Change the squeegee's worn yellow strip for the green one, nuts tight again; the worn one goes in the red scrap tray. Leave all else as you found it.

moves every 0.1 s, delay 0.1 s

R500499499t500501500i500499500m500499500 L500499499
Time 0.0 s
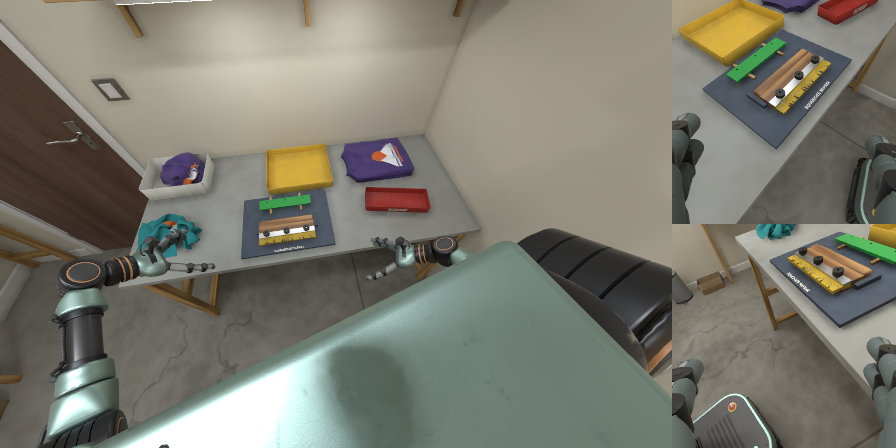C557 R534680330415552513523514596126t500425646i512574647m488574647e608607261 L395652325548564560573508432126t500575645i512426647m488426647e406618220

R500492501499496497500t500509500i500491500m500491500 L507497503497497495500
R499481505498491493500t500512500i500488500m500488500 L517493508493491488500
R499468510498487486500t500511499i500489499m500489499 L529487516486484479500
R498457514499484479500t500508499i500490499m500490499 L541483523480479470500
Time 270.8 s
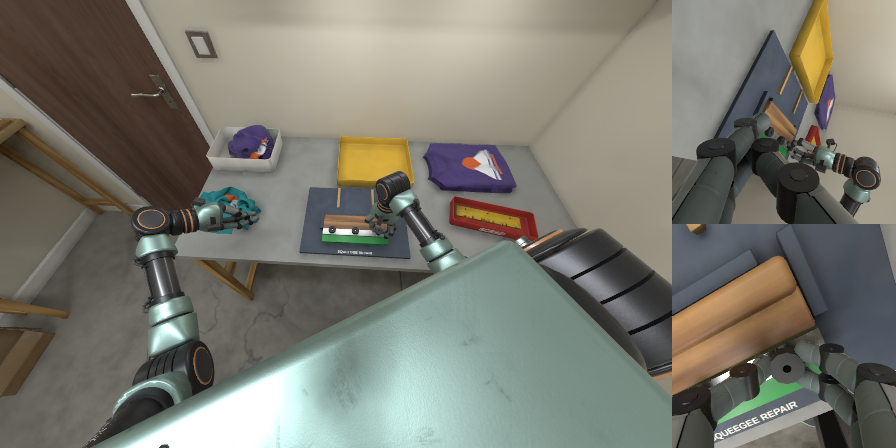C557 R540673353500600499577500436017t500482645i512517646m488517646e576623283 L438635348569550552540413530000t500474640i512480656m488483654e430620246

R500498499500520500500t500498500i500503500m500503500 Li500506498
R500498499501490500500t500497500i500503500m500503500 Lm500503500
R500499498501463500500 Li500505498
R499499498500448500500 Li500505498m500503501
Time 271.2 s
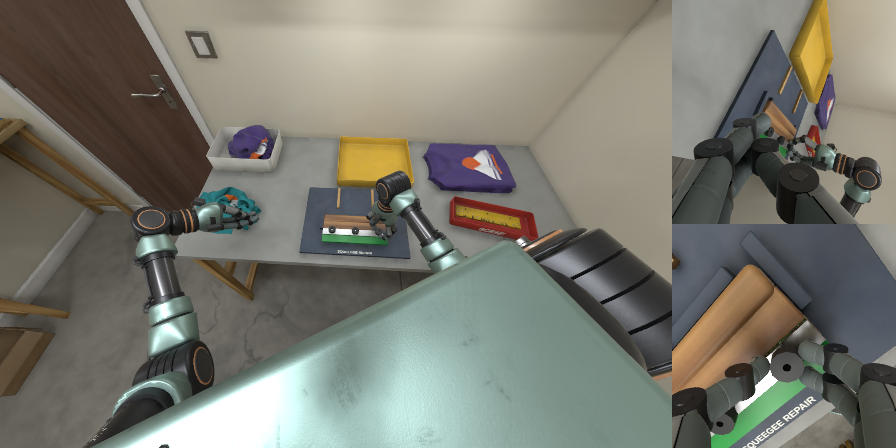C557 R540672354500600500582500442024t500479645i512520646m488520646e576623283 L438635348569550552540413530000t500474640i512481655m488483654e430620246

R499499498500442500500t500499500i500502500 Lm500504500
R500499498500443500500t500498500m500501500
R500499498500442500500 Li500504500
R501499498500442500500i500501500m500502500
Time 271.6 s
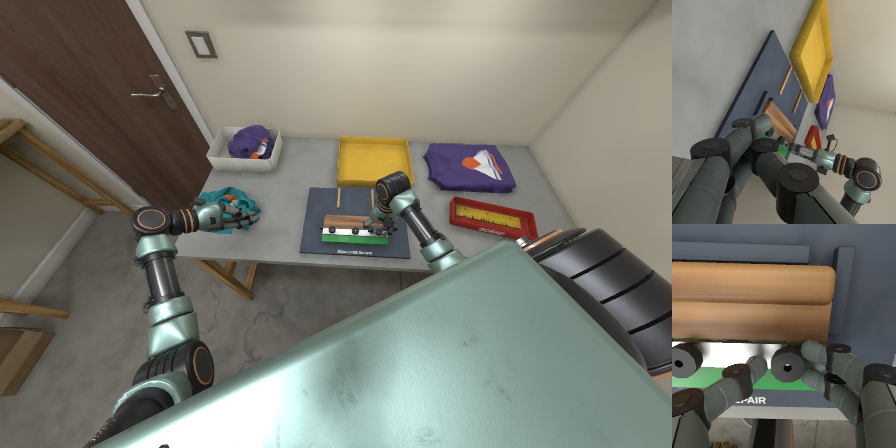C557 R539672353500600500599500512027t500478645i512522646m488521646e576623283 L438635348569550552540413530000t500474640i512482654m488482655e430620246

R501499498500442500500 Lm500504498
R501499498500442500500 Li500505500
R500499498500443500500 Li500505501
R501499498500443500500t500499500 Li500505500
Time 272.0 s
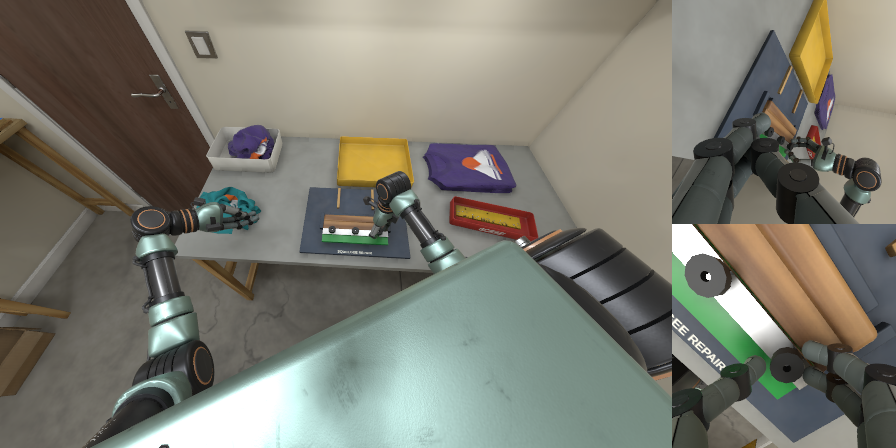C557 R540672353500600500545500589028t500477645i512523646m488523646e576623282 L438635348569550552540413530000t500474640i512480656m488483653e430620246

R501499499500444500500 Li500506499
R501499499501442500500 Li500509497m500503500
R501499499500442500500 Li500506498
R501499499500443500500 Lm500503501
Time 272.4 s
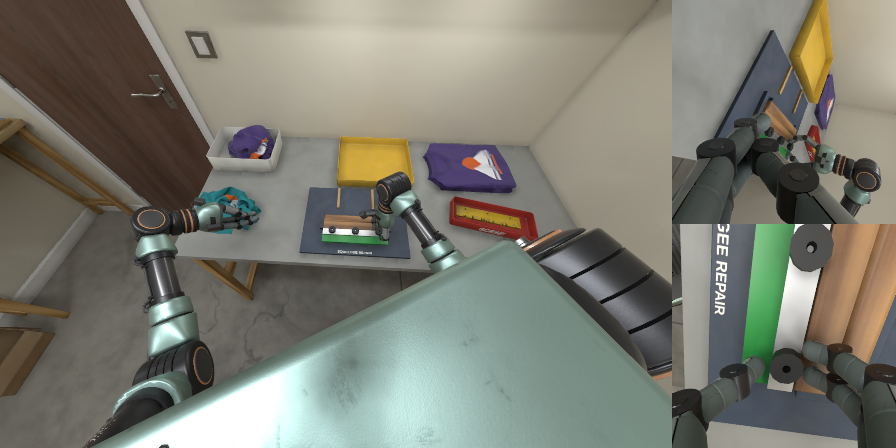C557 R540672353500600500473500596029t500476645i512523646m488523646e576623282 L438635348569550552540413530000t500474640i512481655m488483654e430620246

R501498500500443500500 Lm500504500
R501499500500443500500 Li500505498
R501499500500443500500
R500499500500443500500 Li500505499m500504498
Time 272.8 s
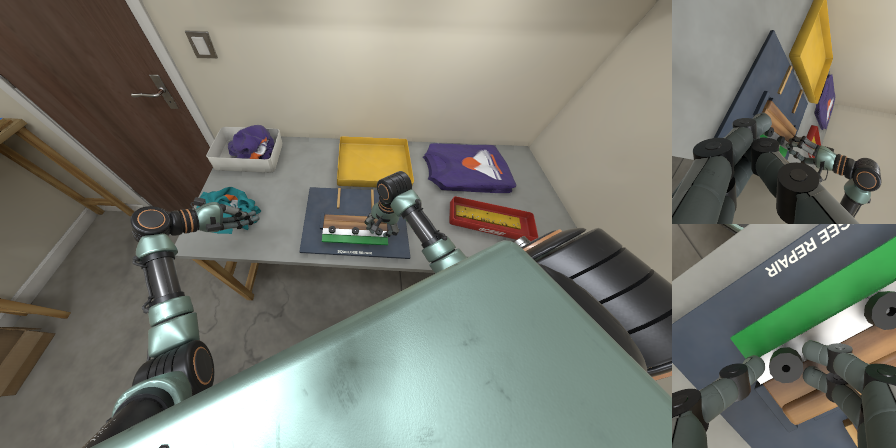C557 R540672353500600500410500543029t500476645i512523646m488523646e577623283 L438635348569550552540413530000t500474640i512481655m488482655e430620246

R500498500500443500500
R500499500500443500500 Li500504500
R500499500500443500500 Li500505500
R499499500500443500500
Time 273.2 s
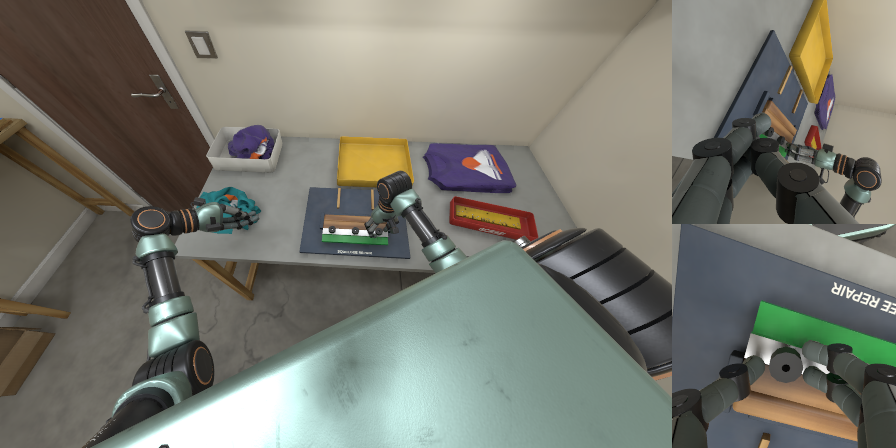C557 R541672353500600500408500461029t500476645i512523646m488523646e577623283 L438635348569550552540413530000t500474640i512481655m488483654e430620246

R499498500500442500500t500504500i500495500m500496500
R499498499501442500500 Li500505499m500503500
R499499499501453500500m500496500 Li500505498
R500499499500475500500t500504500i500496500m500496500 Lm500504501
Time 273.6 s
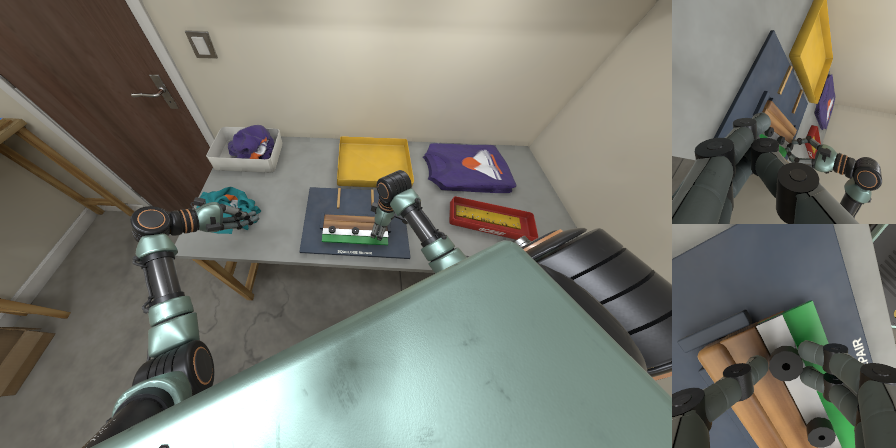C557 R540672354500600500474500404022t500479645i512519647m488519646e576623283 L438635348569550552540413530000t500474640i512481655m488482654e430620246

R500499499500492500500i500499500m500496500 Li500505498m500504500
Rt500503499i500496499m500497499 Li500505499
R500499499500511500500t500513494i500488495m500490496
R501499499500534500500t500523489i500481492m500483493 Li500504500m500504498
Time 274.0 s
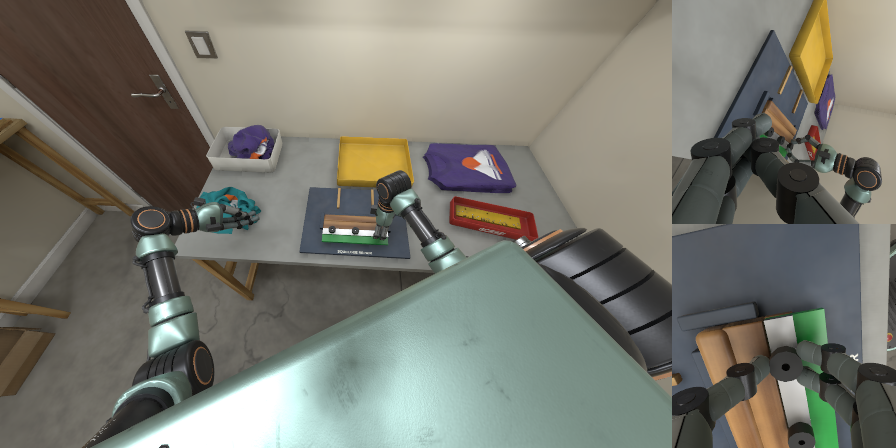C557 R540672354500600500474500403017t500482645i512517646m488516646e576623283 L438635348569550552540413530000t500474640i512481654m488482655e430620246

R501499499500550500500t500524488i500480491m500482492 Li500505501
R501498498500556500500t500524488i500480491m500482492
R500498498500558500500t500525488i500479491m500481492
R500498498500557500500t500526486i500477490m500479491 Li500506499
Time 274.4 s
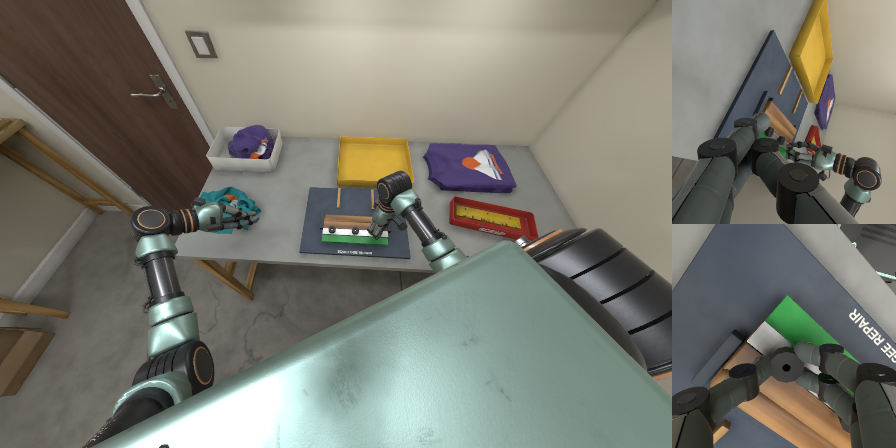C557 R540672353500600500419500442015t500484644i512516646m488515645e577623283 L438635348569550552540413530000t500474640i512480656m488483654e430620246

R500498498500557500500 Li500506498m500503500
R500498498501557500500i500478491
R500498498501557500500t500525487i500479491m500480492 Lm500503501
R499499498500557500500 Li500505498m500504500
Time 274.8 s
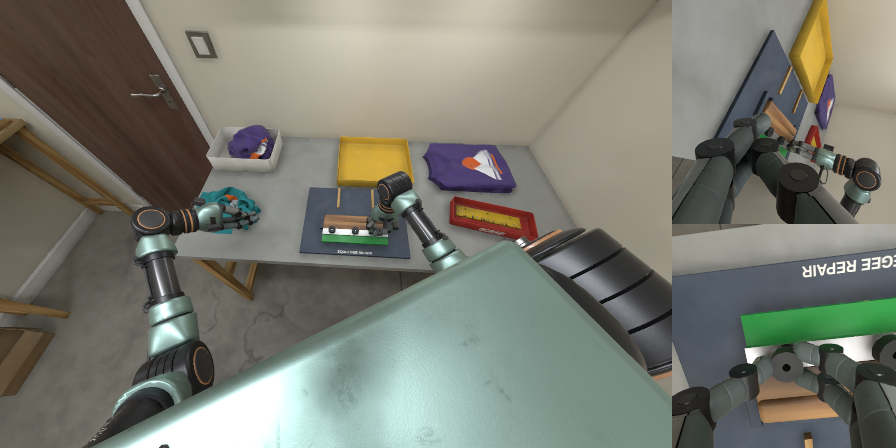C557 R540672353500600500406500533014t500484644i512516646m488515645e577623282 L438635348569550552540413530000t500474640i512481655m488482654e430620246

R499499498500557500500
R499498498500557500500t500524488i500480491m500482492
R499499498500557500500t500522490i500481493m500483493 Lm500504498
R499499499500557500500
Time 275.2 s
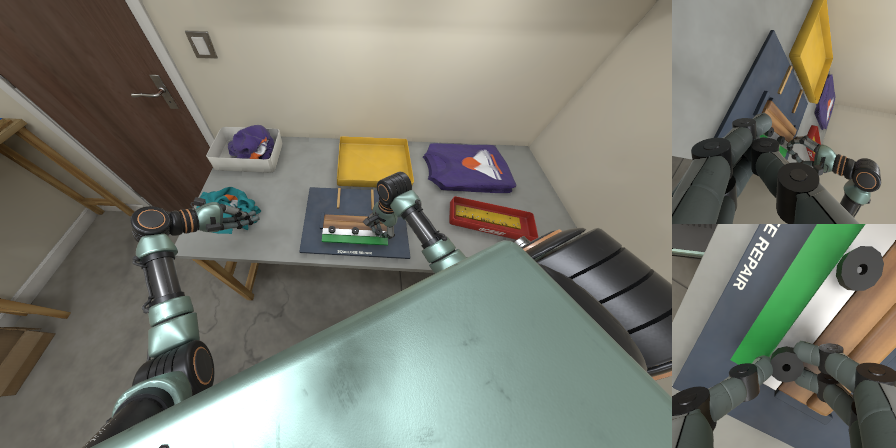C557 R540673353500600500462500593014t500484644i512516646m488515646e576623282 L438635348569550552540413530000t500474640i512482654m488482655e430620246

R499499499500558500500t500521490i500482493 Li500504500
R499499499500558500500m500484493
R499499499500558500500t500520491i500483493m500485494 Li500505501
R499499499500558500500 Li500505500
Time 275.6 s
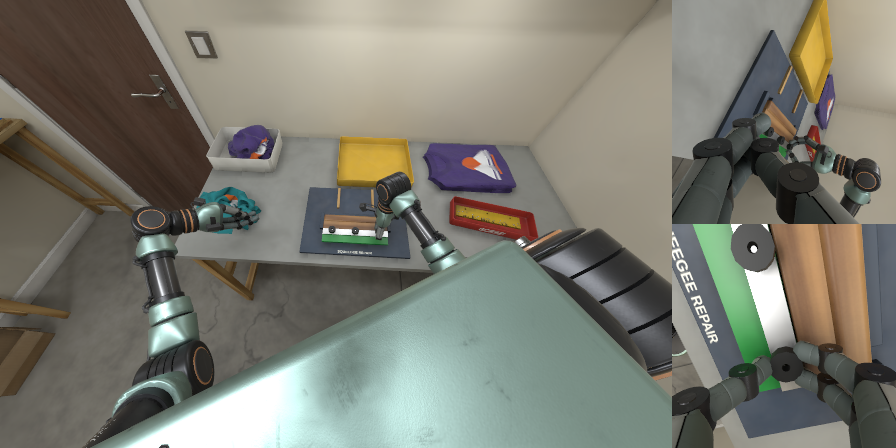C557 R540672353500600500546500589015t500483644i512516646m488515646e576623282 L438635348569550552540413530000t500474640i512480655m488483654e430620246

R499499499500557500500 Lm500503499
R499499500500556500500t500519491i500484493m500486494 Li500506498
R499499500500558500500i500484494
R499499500500557500500t500520491i500483493m500485494 Lm500503500
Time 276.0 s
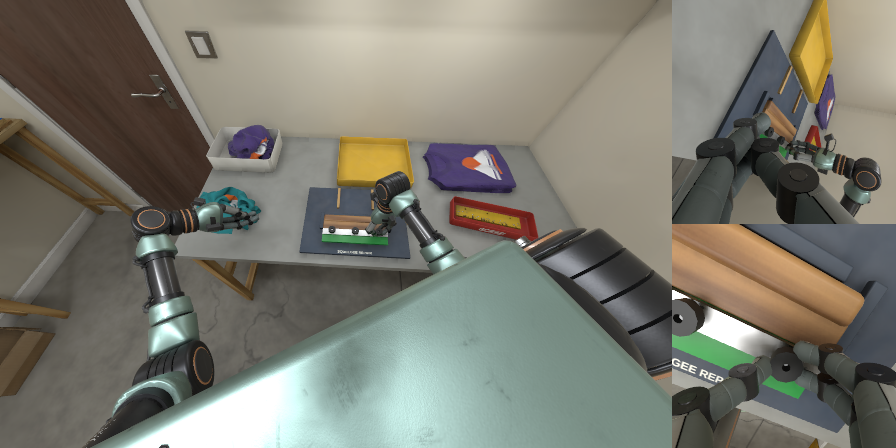C557 R540673353500600500594500534015t500483644i512516646m488515646e575623283 L438635348569550552540413530000t500474640i512481655m488483653e430620246

R500499500500557500500t500522489i500482492m500484493 Li500505498m500503501
R500499500501558500500t500513495i500489496m500490497
R500499500501558500500t500502499i500498499m500498499
R500499500500549500500t500499500i500501500m500501500 Lm500504499
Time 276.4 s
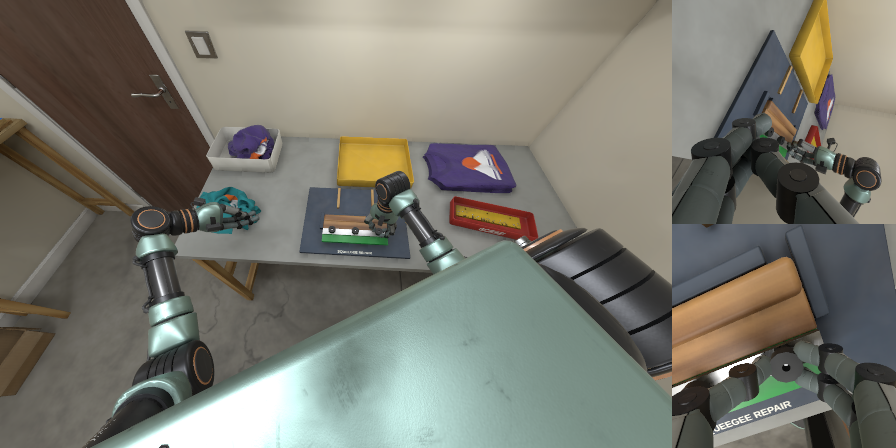C557 R540673353500600500588500452015t500483644i512516646m488515646e575623283 L438635348569550552540413530000t500474640i512482654m488482655e430620246

R500499500500530500500t500498500i500502500m500502500 Li500504500
Rt500497500i500503500m500503500
Rt500497500i500503500m500503500 Lm500504499
Rt500498500 Lm500504498
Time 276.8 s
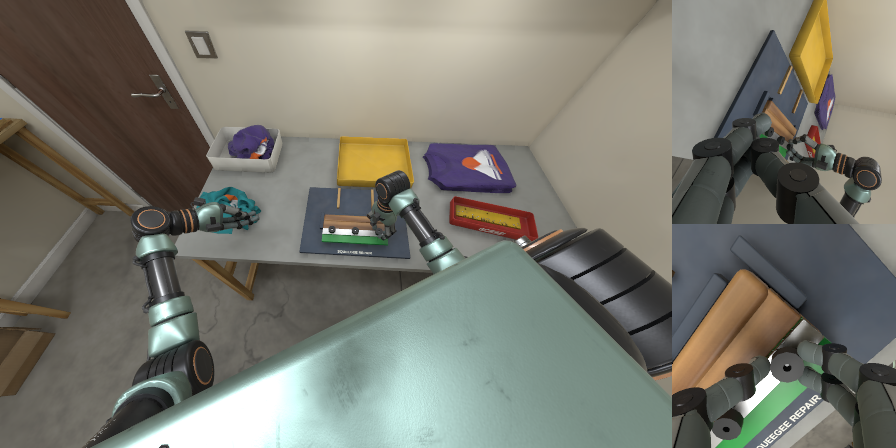C557 R540673354500600500564500424024t500479645i512520646m488520646e575623283 L438635348569550552540413530000t500474640i512481655m488482654e430620246

Ri500502500
Ri500501500
R500500498i500502500m500501500 Li500505499
Rt500499500m500502500 Lm500503500
Rt500498501 Li500505498
Rt500498501m500502500 Lm500503501
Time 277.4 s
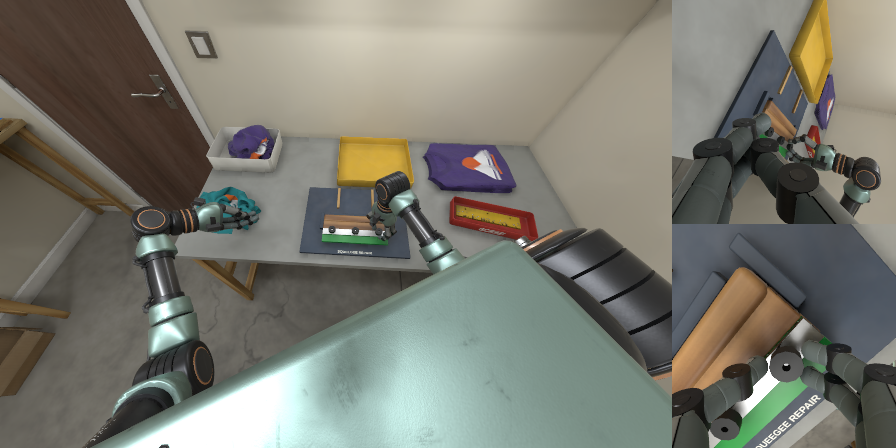C557 R540673353500600500565500424028t500477645i512523647m488522646e575623283 L438635348569550552540413530000t500473640i512482654m488482654e430620246

hold
Rt500499500 Lm500504500
R500499499500483500500 Li500504500m500504499
R500499499500460500500 Lm500504498
R500499498500447500500 Lm500504498
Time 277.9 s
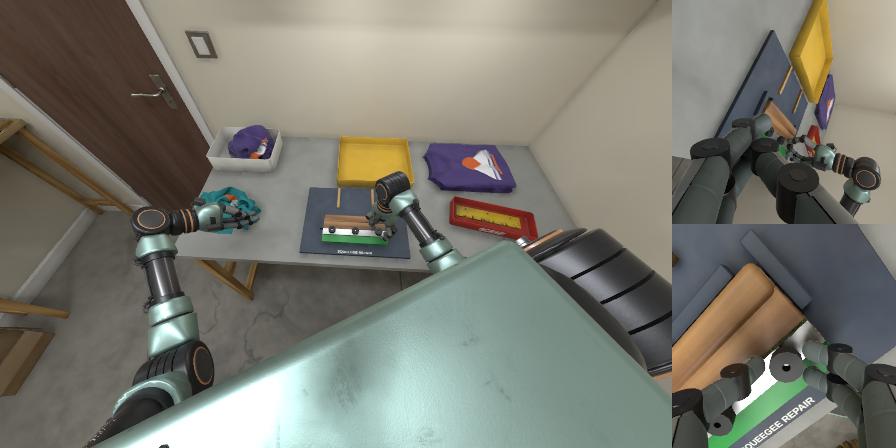C557 R540673353500600500583500445029t500476645i512523647m488523646e575623283 L438635348569550552540413530000t500474640i512481655m488482654e430620246

R500499498500443500500 Li500505500
R500499498500442500500
R500499498500443500500
R500499498500442500500 Li500505499
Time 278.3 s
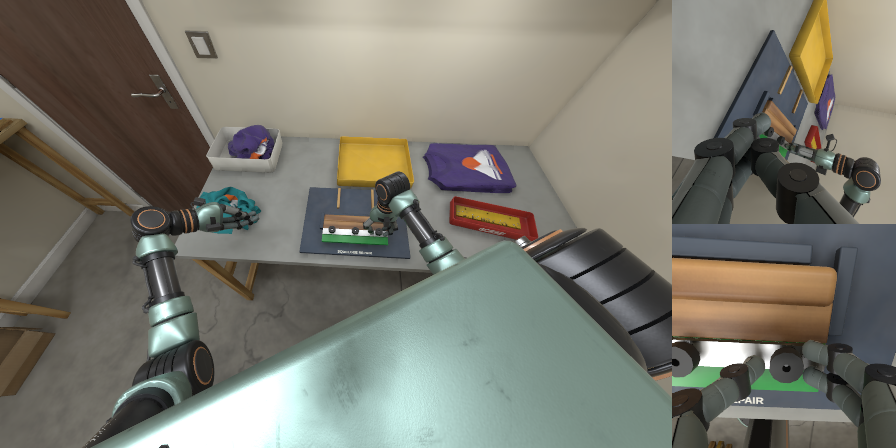C557 R540673353500600500597500526029t500476645i512523647m488523646e575623282 L438635348569550552540413530000t500474640i512481655m488483653e430620246

R500499498500443500500 Lm500503500
R501499498500442500500 Li500505498
R501499498500443500500
R501499499500444500500
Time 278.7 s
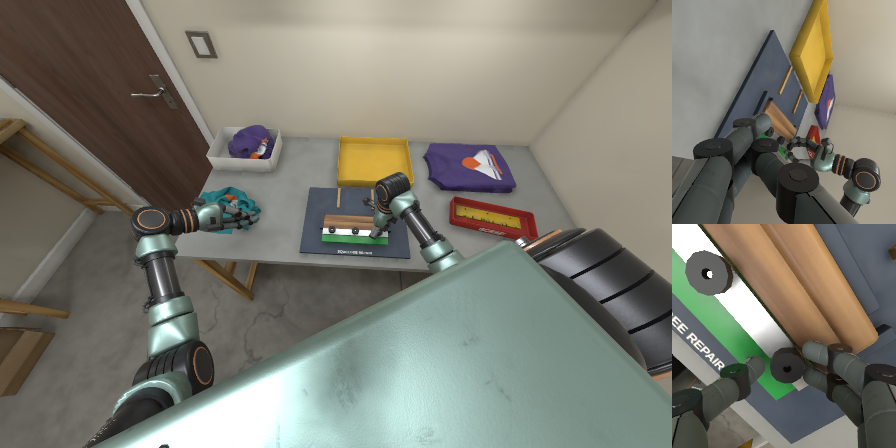C557 R540673353500600500544500590029t500476645i512523647m488523646e576623282 L438635348569550552540413530000t500474640i512481654m488482654e430620246

R501499499500443500500
R501499499500443500500 Lm500504499
R501499499500442500500
R501499499500443500500 Li500504500
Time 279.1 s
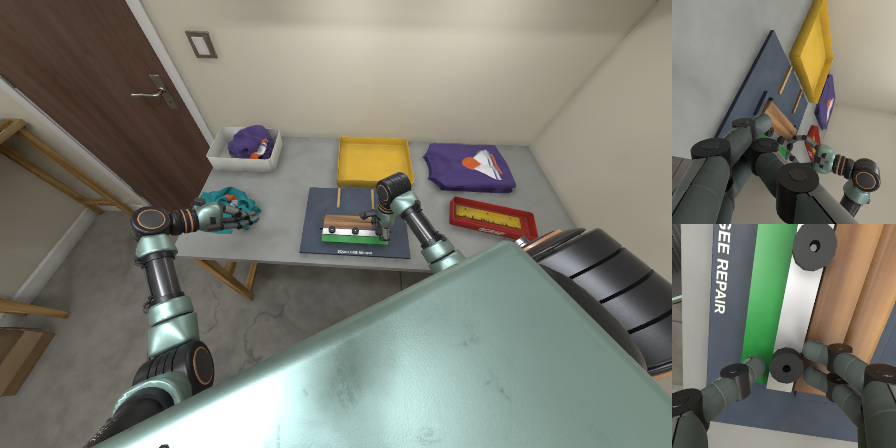C557 R540673353500600500461500592029t500476645i512523647m488523646e576623282 L438635348569550552540413530000t500473640i512482654m488483654e430620246

R501499499500442500500 Lm500503498
R501499500500443500500 Li500505501
R500499500500444500500 Li500505500
R500499500500443500500 Lm500503500
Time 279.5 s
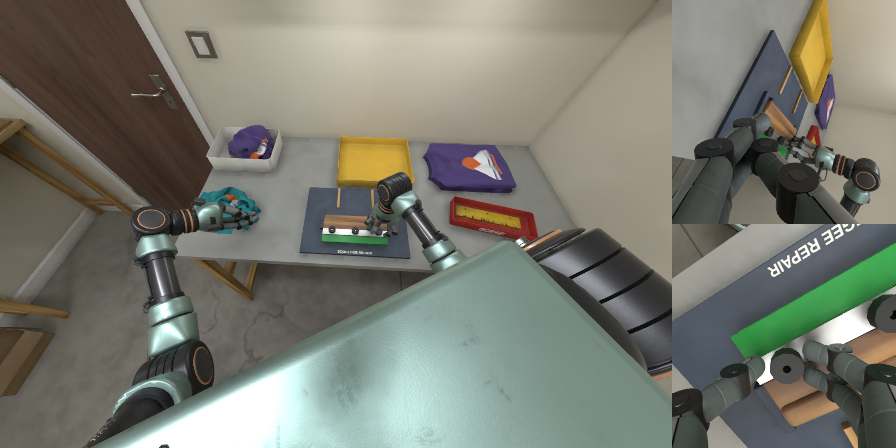C557 R540673353500600500405500532029t500476645i512523647m488523646e577623282 L438635348569550552540413530000t500473640i512480656m488483653e430620246

R500499500500442500500 Li500506498
R500499500500443500500
R500499500500444500500 Lm500503501
R500499500501443500500 Li500505498
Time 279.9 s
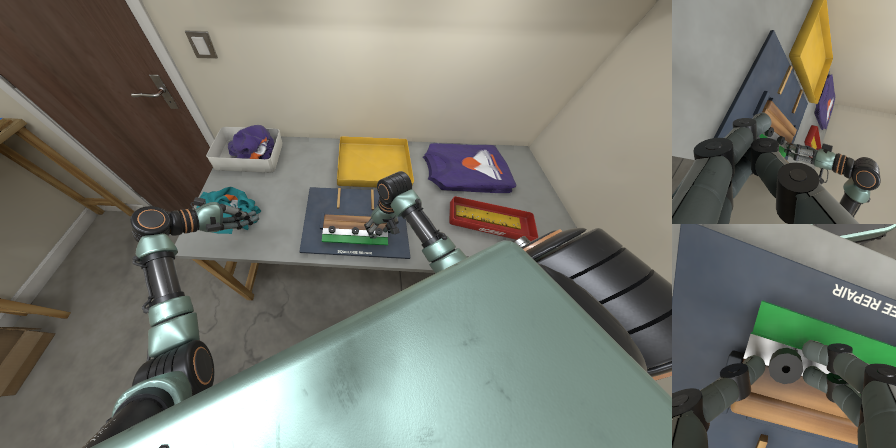C557 R540673353500600499414499449029t500476645i512523647m488523646e577623283 L438635348569550552540413530000t500474640i512481655m488483654e430620246

R499499500501442500500
R499499500500443500500 Lm500504499
R499499499500443500500t500504500i500495500m500496500
R499498499500442500500 Li500504500
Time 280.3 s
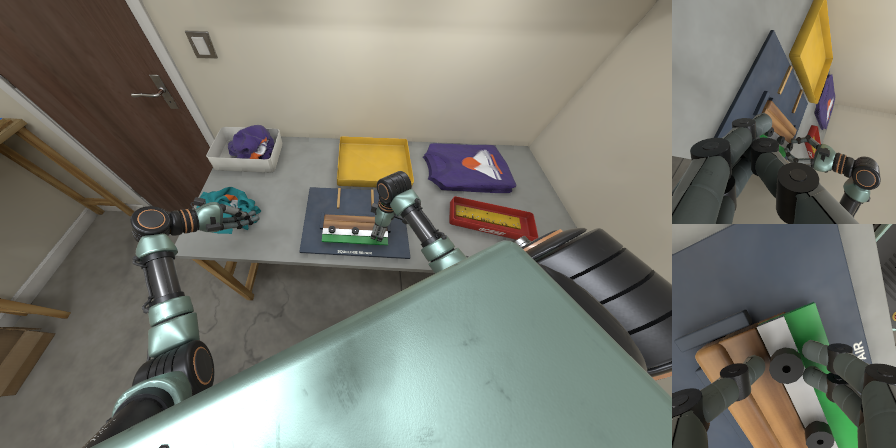C557 R540673354500600500482500402028t500477645i512522647m488522646e576623283 L438635348569550552540413530000t500474640i512482654m488482654e430620246

R499498499501453500500t500504500i500495500m500496500
R499499499501476500500t500504500i500496500m500496500 Lm500504498
Rt500502499i500498499m500499499
Rt500515494i500488495m500489496
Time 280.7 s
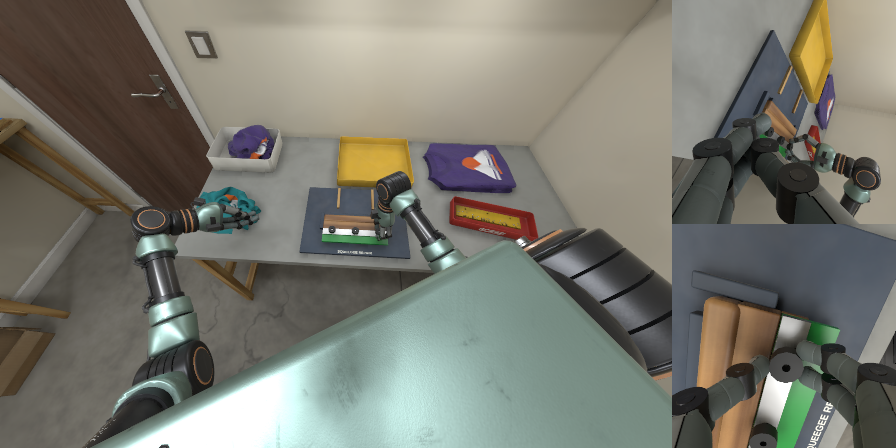C557 R540673354500600500525500403020t500481645i512518647m488518646e576623283 L438635348569550552540413530000t500474640i512481655m488483654e430620246

R500499499500511500500t500528485i500478490m500479491
R501499499500533500500t500534479i500472486m500473487 Li500505499
R501498499500551500500 Lm500503500
R501498498500556500500t500533480i500472487m500474488 Li500505498
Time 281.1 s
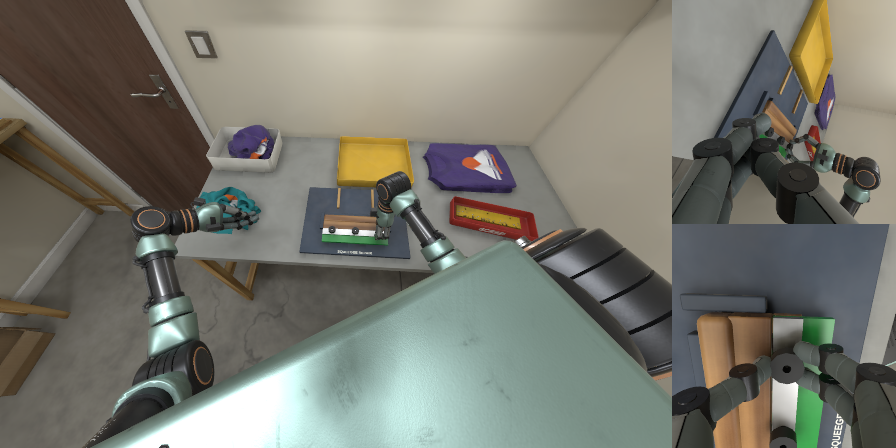C557 R540673353500600500493500400014t500484644i512515645m488516645e576623283 L438635348569550552540413530000t500473640i512481655m488483653e430620246

R501498498500557500500 Lm500503501
R501498498500558500500
R500498498500558500500 Li500504499m500504499
R500498498500556500500 Li500504500
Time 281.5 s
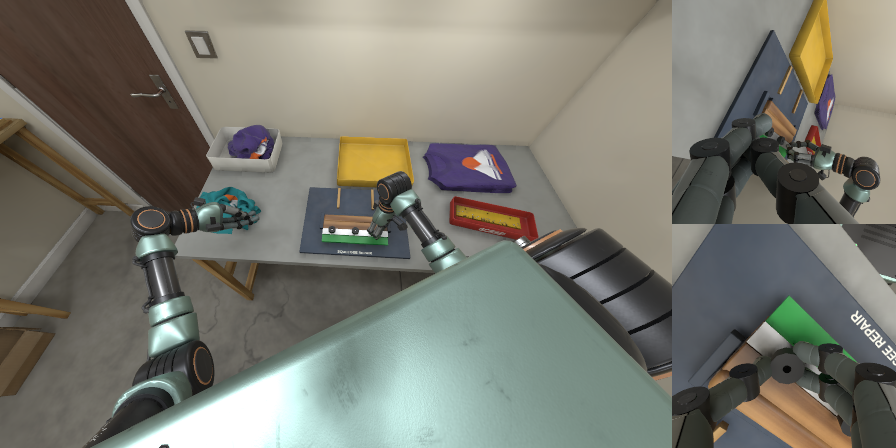C557 R540673353500600500414500449014t500484644i512515646m488516645e576623283 L438635348569550552540413530000t500474640i512482654m488482655e430620246

R500498498501557500500
R500498498501558499500 Li500504500
R499498498500558500500t500532481i500473487
R499498498500558500500
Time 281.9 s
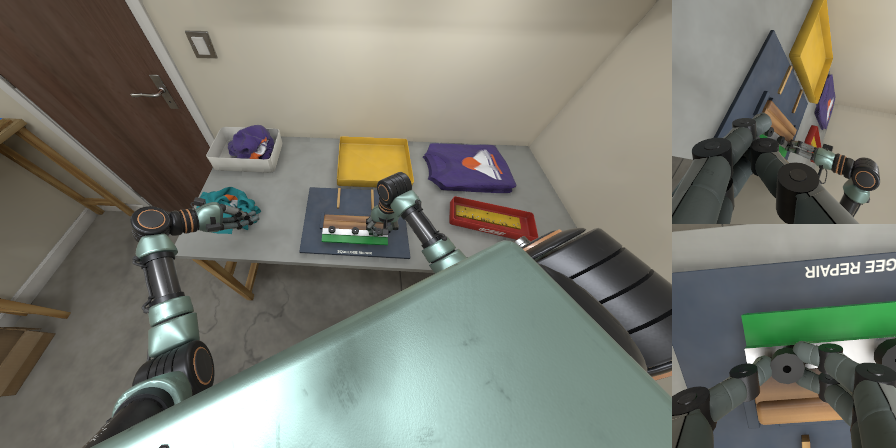C557 R540673353500600500405500530014t500484644i512515646m488516645e577623282 L438635348569550552540413530000t500474640i512481655m488483654e430620246

R499499498500558500500 Lm500503499
R499499498500558500500 Li500505499m500503498
R499498498500558500500
R499498498500558500500 Li500505498m500503499
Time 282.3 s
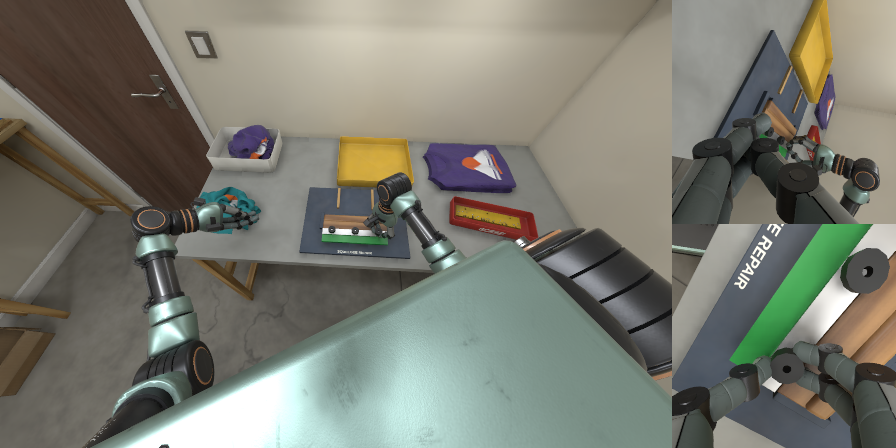C557 R540673353500600500451500587014t500484644i512515646m488516645e576623282 L438635348569550552540413530000t500473640i512481655m488483653e430620246

R499498499500557500500 Lm500503500
R499498499500558500500t500531482m500475488 Lm500503501
R499498499500557500500
R499499499499557500500
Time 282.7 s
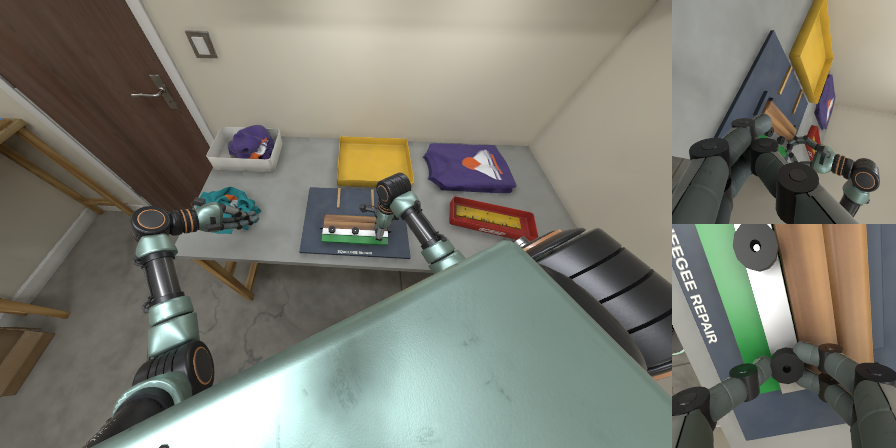C557 R540673353500600500544500590014t500484644i512515646m488516645e576623282 L438635348569550552540413530000t500473640i512482654m488482654e430620246

R499498499499557500500 Li500504500
R499498500500559500500 Lm500504499
R500498500500558500500 Lt500494495
R500498500500558500500 Lt500494496
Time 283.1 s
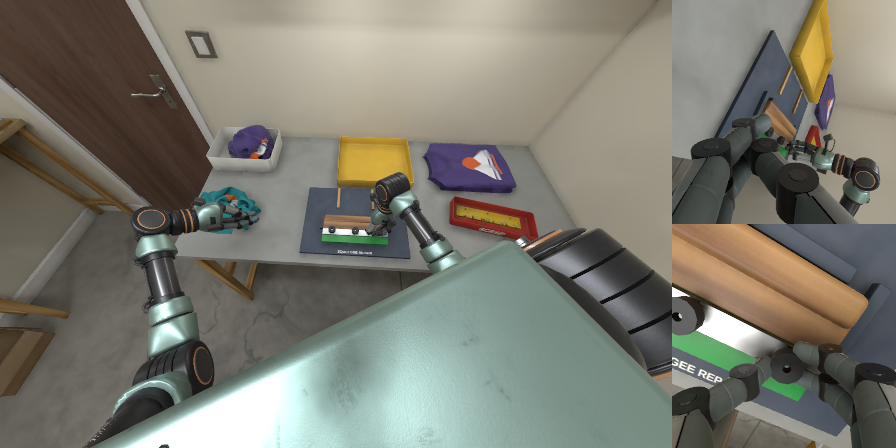C557 R539673353500600500597500525014t500484644i512515646m488516645e575623282 L438635348569550552540413530000t500473640i512481654m488483654e430620246

R500498500500556500500 Lm500504498
R500498500500558500500t500521489i500482492m500483493
R500498500500557500500t500505498i500495499m500496499 Lt500493495
R500498500500552500500t500499500i500501500m500501500 Lt500494495m500503499
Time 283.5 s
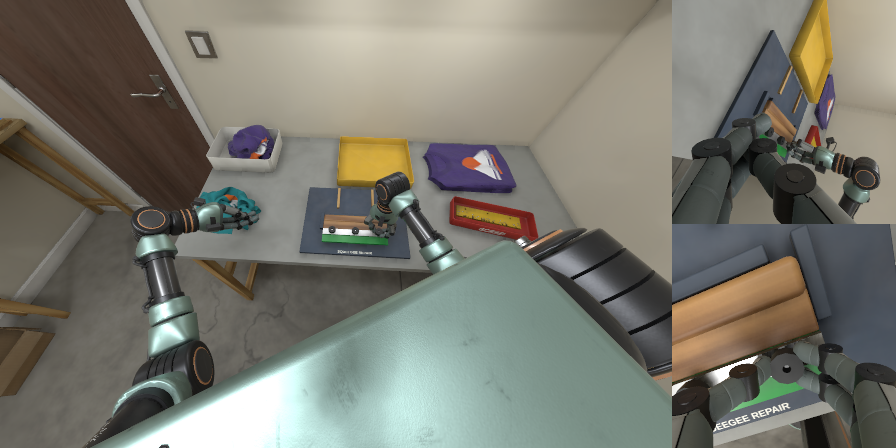C557 R540673353500600499583500444015t500483644i512516646m488516645e575623283 L438635348569550552540413530000t500473640i512481655m488483653e430620246

R500499499501531500500t500498500i500502500m500502500
R500499499t500497500i500503500m500503500 Li500505499
hold
Li500505498m500503500
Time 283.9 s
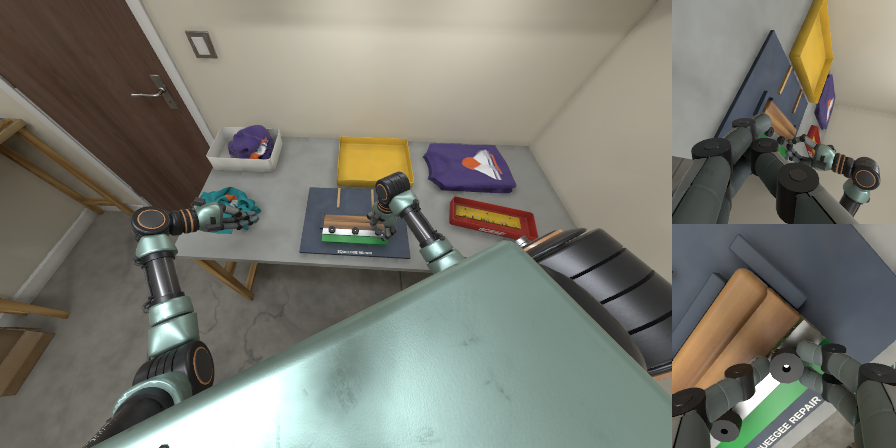C557 R540673354500600500565500424021t500480644i512518646m488519646e575623283 L438635348569550552540413530000t500473640i512481655m488483653e430620246

R500499499500495500500t500501500
R500499498500474500500 Lt500494496m500503501
R500499498500453500500 Li500504499m500504500
R500499498500444500500t500499500i500502500 Li500504500
